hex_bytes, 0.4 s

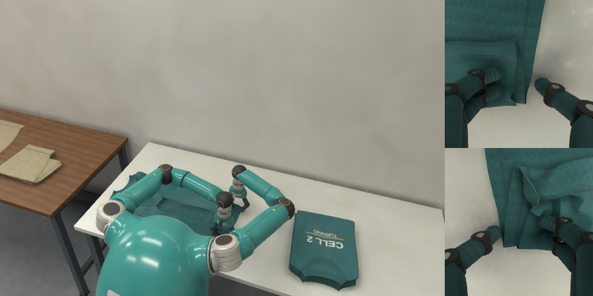R 98 1298 1244, -1 100 0, -91 -1 42, 42, tips 0 -30 146, 12 30 147, -12 29 147. L 28 1299 1066, -1 100 0, 93 1 -38, 37, tips 0 27 146, 12 -27 146, -12 -27 146. Base. Camera 1319, 1 60 80, 100 -2 0

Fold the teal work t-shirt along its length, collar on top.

7FF819803800800800CC68008568008007C97FF8007C47FE8007E2803800800800D068007B97FF80081E7FF800821801800800800
